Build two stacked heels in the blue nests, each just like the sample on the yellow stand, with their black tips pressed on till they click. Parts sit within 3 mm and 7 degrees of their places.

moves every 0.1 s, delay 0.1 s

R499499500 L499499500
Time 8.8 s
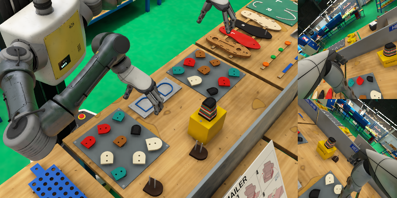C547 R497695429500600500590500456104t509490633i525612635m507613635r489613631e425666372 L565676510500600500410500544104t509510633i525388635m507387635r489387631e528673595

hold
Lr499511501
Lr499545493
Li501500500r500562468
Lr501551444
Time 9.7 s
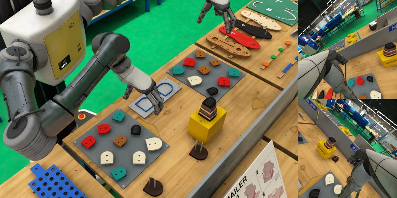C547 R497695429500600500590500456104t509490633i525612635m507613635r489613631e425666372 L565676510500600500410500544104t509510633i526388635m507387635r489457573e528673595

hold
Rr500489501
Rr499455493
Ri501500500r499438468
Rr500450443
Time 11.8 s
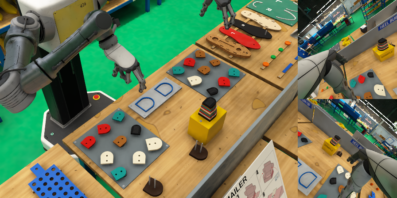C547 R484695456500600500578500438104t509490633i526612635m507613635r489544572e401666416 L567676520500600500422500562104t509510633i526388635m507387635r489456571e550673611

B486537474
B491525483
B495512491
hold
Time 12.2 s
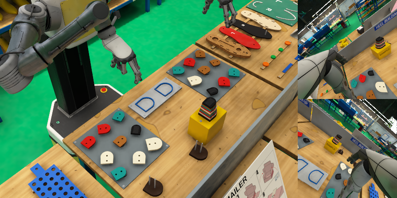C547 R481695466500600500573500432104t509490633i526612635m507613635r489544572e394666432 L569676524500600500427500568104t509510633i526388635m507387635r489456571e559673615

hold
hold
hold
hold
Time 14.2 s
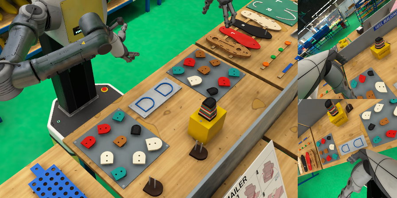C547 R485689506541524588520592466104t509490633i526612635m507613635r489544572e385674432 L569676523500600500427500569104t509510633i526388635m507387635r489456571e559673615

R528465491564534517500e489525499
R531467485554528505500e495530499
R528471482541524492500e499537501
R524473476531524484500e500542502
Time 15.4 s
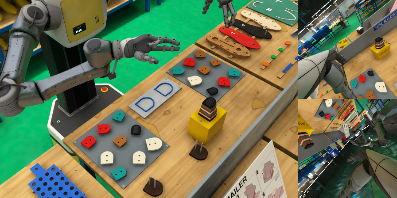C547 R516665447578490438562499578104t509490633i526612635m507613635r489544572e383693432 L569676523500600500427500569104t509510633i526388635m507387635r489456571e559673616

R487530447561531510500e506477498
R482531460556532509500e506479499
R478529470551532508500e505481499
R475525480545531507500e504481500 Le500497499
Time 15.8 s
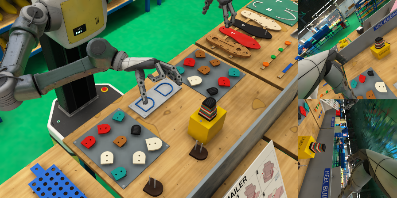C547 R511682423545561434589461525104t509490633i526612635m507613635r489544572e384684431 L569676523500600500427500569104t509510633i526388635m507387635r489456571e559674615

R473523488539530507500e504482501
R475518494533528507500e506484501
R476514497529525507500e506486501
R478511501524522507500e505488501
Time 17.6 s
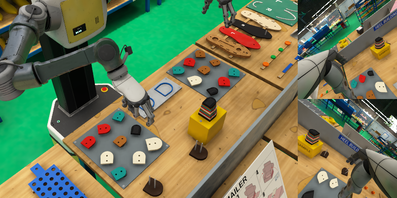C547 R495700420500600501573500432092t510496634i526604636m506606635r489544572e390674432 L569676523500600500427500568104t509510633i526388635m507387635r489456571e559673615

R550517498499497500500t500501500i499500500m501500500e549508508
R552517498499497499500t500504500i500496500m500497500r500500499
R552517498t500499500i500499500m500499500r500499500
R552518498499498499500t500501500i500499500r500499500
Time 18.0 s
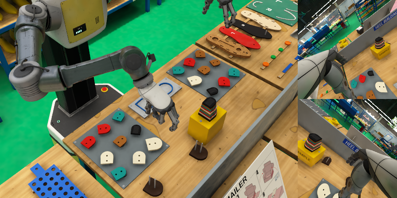C547 R515707419499600501576501435086t510500634i525602635m507603635r489544571e409677435 L569676523500600500427500569104t509510633i526388635m507387635r489456571e559673616

R553517498499497499500i500501500r500500501
R552519498499497499500r500501500
R549522498499497499500
R542528498499497499500
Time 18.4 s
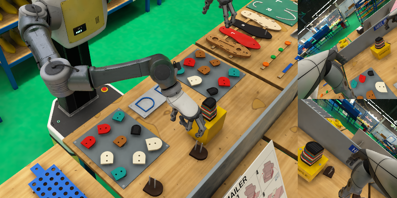C547 R537714418499600501578501438085t510501634i525601635m507602635r489543572e430680443 L569676523500600500427500569104t509510633i526388635m507387635r489456571e559673616

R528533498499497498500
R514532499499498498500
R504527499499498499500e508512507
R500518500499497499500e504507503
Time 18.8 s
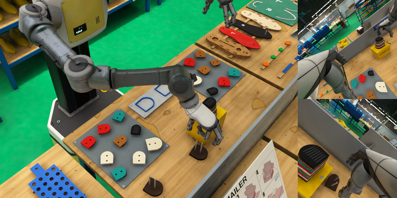C547 R551727417499600501581501441085t510501634i525601635m507602635r489544571e443686452 L569676523500600500427500569104t509510633i526388635m507387635r489456571e559673616

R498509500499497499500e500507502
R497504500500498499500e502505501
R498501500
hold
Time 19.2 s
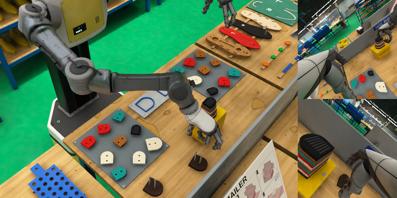C547 R551733417500600500583500444085t510501634i525601635m507602635r489544571e443688452 L569676523500600500427500569104t509510633i526388635m507387635r489456571e559673616

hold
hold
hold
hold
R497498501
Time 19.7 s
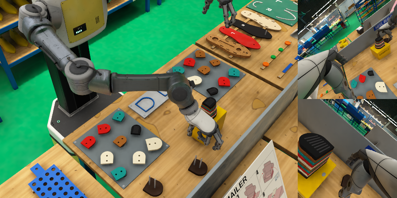C547 R551733417500600500583500444085t510501634i525601635m507602635r489544571e443688452 L569676523500600500427500569104t509510633i526388635m507387635r489456571e559673616

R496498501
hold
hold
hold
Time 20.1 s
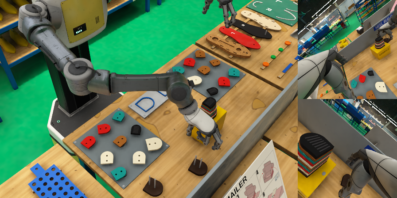C547 R550732417500600500583500444085t510501634i525601635m507602635r489544571e442688452 L569676523500600500427500569104t509510633i526388635m507387635r489456571e559673616

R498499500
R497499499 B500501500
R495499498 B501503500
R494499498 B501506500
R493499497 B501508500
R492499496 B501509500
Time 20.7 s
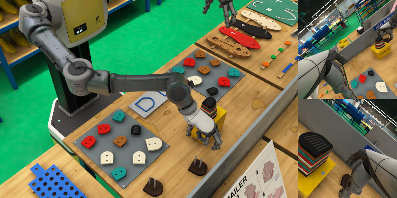C547 R550732417500600500583500444085t510501634i525601635m507602635r489544571e442688452 L570676523500600500427500569104t509510633i526388635m507387635r489456571e560673616

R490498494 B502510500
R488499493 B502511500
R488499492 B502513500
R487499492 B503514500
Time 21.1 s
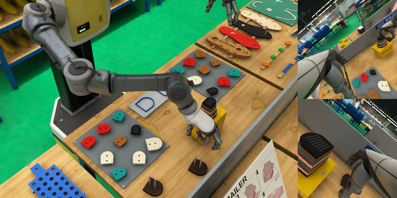C547 R550732417500600500583500444085t510501634i525601635m507602635r489544571e442689452 L573676526500600500427500569104t509510633i526388635m507387635r489456571e563673619

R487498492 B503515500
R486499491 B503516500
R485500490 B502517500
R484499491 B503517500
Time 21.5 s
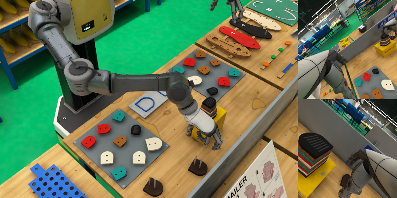C547 R550732416500600500583500444085t510501634i525601635m507602635r489544571e442689452 L578676530500600500427500569104t509510633i526388635m507387635r489456571e568673623

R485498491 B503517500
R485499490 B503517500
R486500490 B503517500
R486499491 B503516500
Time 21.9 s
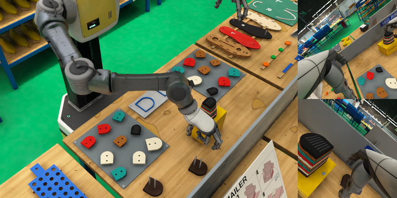C547 R550732417500600500583500444085t510501634i525601635m507602635r489544571e443690454 L584676534500600500427500569104t509510633i526388635m507387635r489456571e574673627

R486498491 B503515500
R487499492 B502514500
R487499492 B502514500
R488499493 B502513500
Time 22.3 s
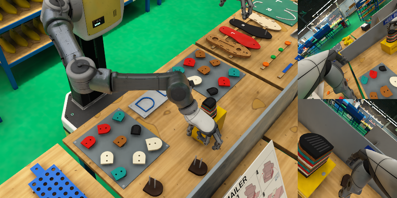C547 R551732417500600500583500444085t510501634i525601635m507602635r489544571e443690456 L589676538500600500427500569104t509510633i526388635m507387635r489456571e579673631

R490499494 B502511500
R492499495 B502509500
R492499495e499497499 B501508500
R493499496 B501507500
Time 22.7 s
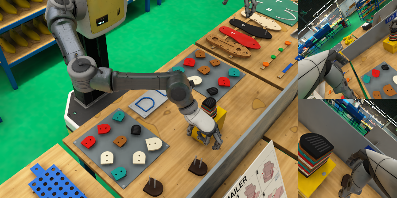C547 R551732417500600500583500444085t510501634i525601635m507602635r489544571e444690457 L593676541500600500427500569104t509510633i526388635m507387635r489456571e583673634

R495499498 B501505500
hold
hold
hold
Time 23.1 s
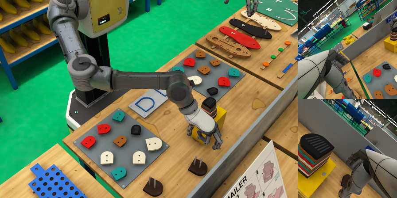C547 R551732417500600500583500444085t510501634i525601635m507602635r489544571e444689458 L595676542500600500427500569104t509510633i526388635m507387635r489456571e585673635

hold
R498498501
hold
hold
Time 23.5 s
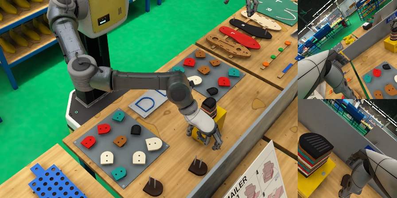C547 R551732417500600500583500444085t510501634i525601635m507602635r489544571e444689458 L595676542500600500427500569104t509510633i526388635m507387635r489456571e585673635

R497499491t500499500i500499500m500499500
R496499481t500502500i500497500m500497500
R495499472500499500500i500498500m500498500
R494499470500498500500t500510501i500495501m500495500r500500498
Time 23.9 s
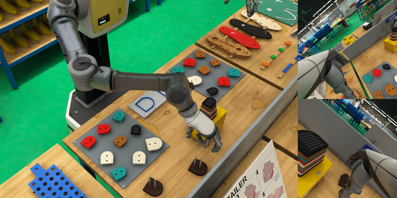C547 R550732413500600500583500444083t510501634i525600635m507601635r489544571e445689458 L595676542500600500427500569104t509510633i526388635m507387635r489456571e585673635

R495499475t500500499i500499500m500499500r500499500
R496498483499499500500t500501500i500498500m500498500
R497499491499499500500t500497499i500502499m500501500r500500501
R497499495499499500500m500501500
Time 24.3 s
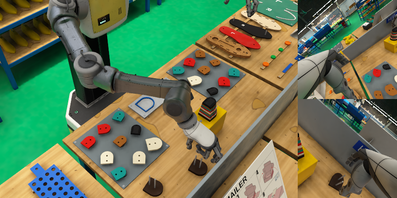C547 R548733402500600501584501446077t511504634i525597636m507598635r489543571e450687460 L595676542500600500427500569104t509510633i526388635m507387635r489456571e585673635

hold
hold
hold
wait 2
R499499502
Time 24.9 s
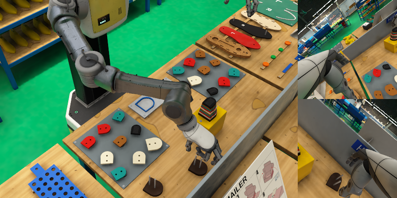C547 R548733401500600500585500447079t511503634i525599635m507598635r489543571e451687461 L595676542500600500427500569104t509510633i526388635m507387635r489456571e585673635

hold
hold
hold
R499510502t500499500m500501500
R499522502500500499500t500501500i500499500m500499500
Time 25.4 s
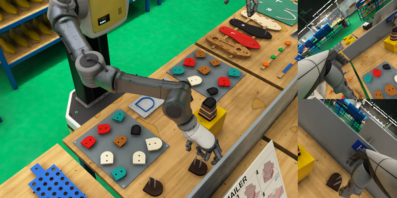C547 R548733401500600500585500447079t511503634i525599635m507598635r489543571e451687461 L595676542500600500427500569104t509510633i526388635m507387635r489456571e585673635

R499533501m500499500
R499535501t500503500i500497500m500498500
R498532501m500498500
R498525501t500503500i500497500
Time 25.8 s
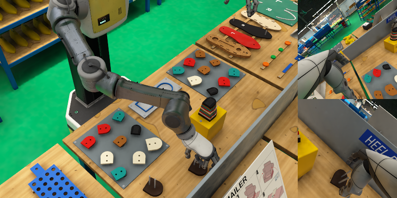C547 R549746401500600500585500447076t511505634i525597635m507597635r489543571e452694461 L595676542500600500427500569104t509510633i526388635m507387635r489456571e585673635

R498517501t500503501i500497501
R499510502t500509501i500494501m500496500r500500498
R498505502t501503500i500496500m500497500r501500500
R498503501t500502500i500496500m500495500r500500501
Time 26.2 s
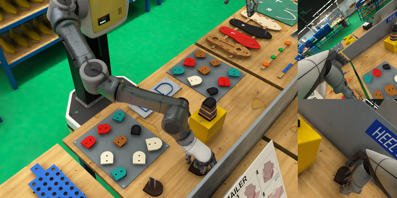C547 R549753401500600500585500447065t512511635i525591636m507594635r489543570e452698463 L595676542500600500427500569104t509510633i526388635m507387635r489456571e585673635

R498501501t500502500i500495500m500495500r500500501
Rt501503500i500495500m500495500
Rt501503500i500495500m500495500
Rt500498500i500501500m500495500
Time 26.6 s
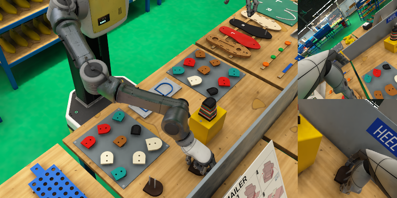C547 R548754401500600500585500447059t512512634i525587636m507588635r489543571e452699463 L595676542500600500427500569104t509510633i526388635m507387635r489456571e585673635

Ri500501500m500495500
Rt500508499i500496499m500498499r500500499
Rt501518498i500492499m500496499r500500497
Rt502523497i499490499m500493498r500500497
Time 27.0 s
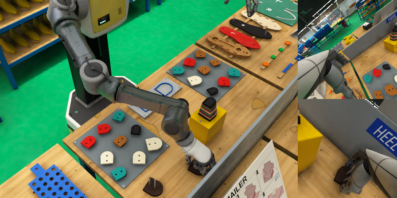C547 R548754401500600500585500447057t512512634i526586635m507586635r489543571e452699463 L595676542500600500427500569104t509510633i526388635m507387635r489456571e585673635

R499498501t501521497m500491498r500500497
R499493501t501521497i499488499m500489498r500500497
R498486502t501521497r500500497e503490499
R495475505t501521497r500500497
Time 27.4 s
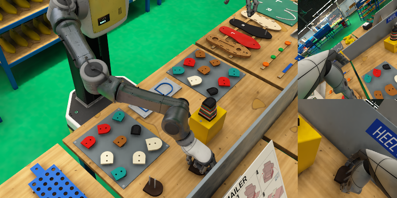C547 R549753401500600500585500447055t513514634i526585635m507586635r489544566e453699463 L595676542500600500427500569104t509510633i526388635m507387635r489456571e585673635

R490466509500498500500t501521497r500501497
R480469520500492500500t501521497r500501497
R470479529500486500500t501521497r500501497
R464488535501482500500t501521497r500501498
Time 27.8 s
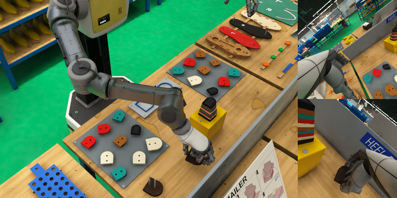C547 R543741406500600499588499453055t513514634i526585635m507585635r489545562e443693458 L595676542500600500427500569104t509510633i526388635m507387635r489456571e585673635

R462492536501481501500t501522497
R464493537501481501500t501522497r500502499e456496492
R465494539501481501500t502522497e460495494
R469494542502481500500t502522497e466494496
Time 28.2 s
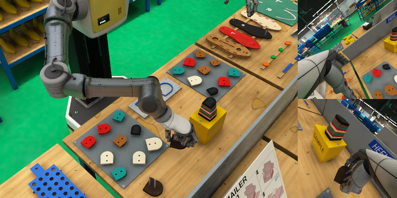C547 R529738421500600498597499477055t513514634i526585635m507585635r489546561e421692452 L595676542500600500427500569104t509510633i526388635m507387635r489456571e585673635

R473496544502481500500t502522497
R479497547501481500500t502522497
R484498549501482501500t502522497
R490499551501482501500t502522497
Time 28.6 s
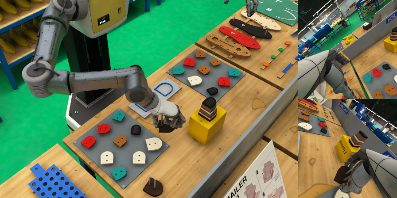C547 R519737439501600499600499503055t513514634i526585635m507585635r489547560e407690451 L594676542500600500427500569104t509510633i526388635m507387635r489456571e585673635

R494500551501481501500t502522497
R499500552501481500500t502522497
R502501552502481500500t502522497
R504501552501481501500t502522497
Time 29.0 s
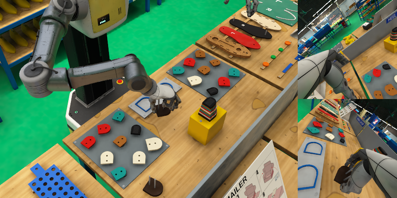C547 R517737460501600499596500529055t513514634i526585635m507585635r489547560e405691451 L594676542500600500427500569104t509510633i526388635m507387635r489456571e585673635

R504501552501482501500t502522497
R505501552501482500500t502522497e522504501
R504501551501482500500t502522497i498488498e521503501
R504501551501481500500t502522497
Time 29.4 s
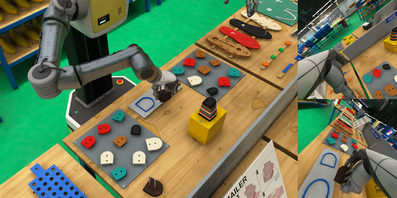C547 R519738481500600499585500553055t513514634i526585635m507585635r489547560e411693451 L595676542500600500427500569104t509510633i526388635m507387635r489456571e585673635

R503503550500482500500t502522497
R503508544500486500500t502522497
R502514534501490500500t502522497
R501515520t502522497
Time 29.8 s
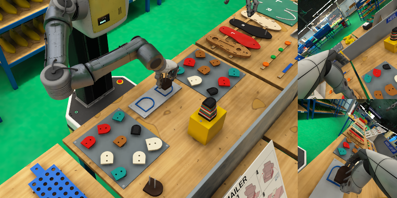C547 R521741500500600499571501570055t513514634i526585635m507585635r489547560e421695452 L595676542500600500427500569104t509510633i526388635m507387635r489456571e585673635

R499512507501498500500t502522497
R499506501t502522497
Rt502522497
Rt502522497
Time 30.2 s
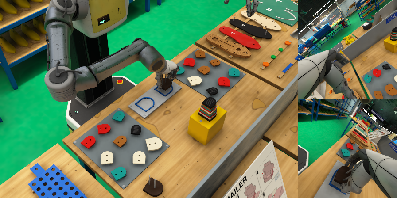C547 R521745503500600500569500573055t513514634i526585635m507585635r489547560e423699453 L595676542500600500427500569104t509510633i526388635m507387635r489456571e585673635

R499499500t502522497
Rt502522497
Rt502522497
R499499500t502522497
R499499499t502522497
Rt502522497
Rt502522497
Rt502522497
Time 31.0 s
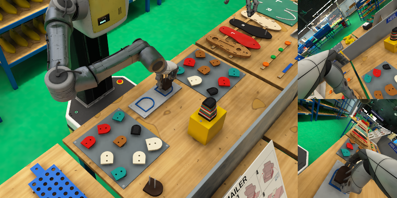C547 R521745503500600500569500573055t513514634i526585635m507585635r489547560e423699453 L595676542500600500427500569104t509510633i526388635m507387635r489456571e585673635

Rt502522497
Rt502522497
Rt502522497
Rt502522497
Rt502522497
Rt502522497
R500501500t502522497
R500506499499502500500t502522497
R499510499500503500500t502522497
R499509499500502499500t502522497
R499507500t502522497
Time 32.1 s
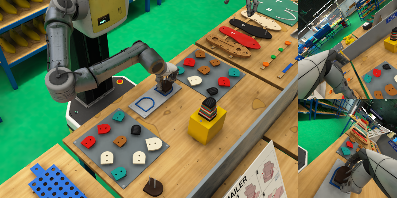C547 R521748502500600500571500571055t513514634i526585635m507585635r489547560e423700453 L595676542500600500427500569104t509510633i526388635m507387635r489456571e585673635

R499504500t502522497
R499502501t502522497
R499501501t502522497
R499501501t501512499i499494499m500495499
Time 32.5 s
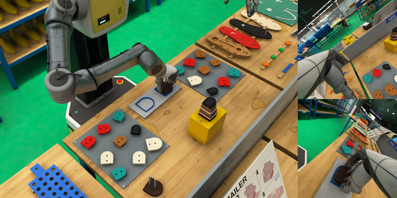C547 R521750502500600500571500571055t513514634i526585635m507585635r489547560e422702454 L595676542500600500427500569104t509510633i526388635m507387635r489456571e585673635

Rt500501500i500499500m500499500
R499500500t500499500i500501500m500501500
hold
Rt500501500i500501500m500501500
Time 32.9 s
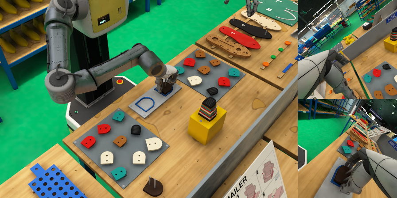C547 R521751502500600500571500571058t512512634i526586635m507586635r489547560e422702454 L595676542500600500427500569104t509510633i526388635m507387635r489456571e585673635

Rt500499500i500501500m500501500
R499496501t499496500i500505500m500504500
R499490501t499493500i500508500m500508500r500498505
R499480500t499493500i500509500m500509500r500497507
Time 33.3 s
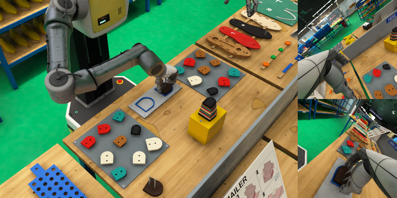C547 R521750502500600500571500571064t512509634i526590635m507590635r489547561e422702454 L595676542500600500427500569104t509510633i526388635m507387635r489456571e585673635

R499469500t499496500r500497507
R499463500t500499500m500503500r500499505
R500463501r500500504
R499471501
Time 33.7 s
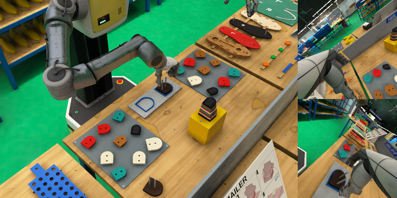C547 R521739502501600500571500571077t511504634i526597635m507597635r489543569e423696453 L595676542500600500427500569104t509510633i526388635m507387635r489456571e585673635

R499481500
R499491500
hold
hold
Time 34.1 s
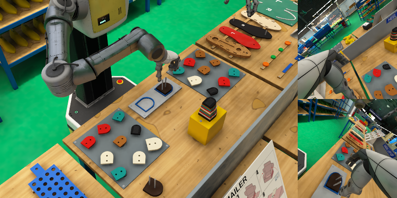C547 R521731502500600500571500571077t511504634i526597635m507597635r489544571e423691452 L595676542500600500427500569104t509510633i526388635m507387635r489456571e585673635

hold
R497499489t499497500i499504500m500504500
R496499476500501500500t499496500
R495498462500507500500i500503500e483493497
R494499454500513500500
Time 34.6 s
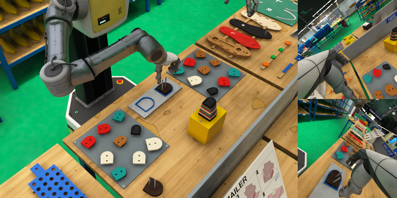C547 R521731497500600500571500570083t511501634i525600635m507601636r489544571e421691452 L595676542500600500427500569104t509510633i526388635m507387635r489456571e585673635

R492498448500516500500
R492498445500516500500
R492499444500516500500
R493499445499516500500
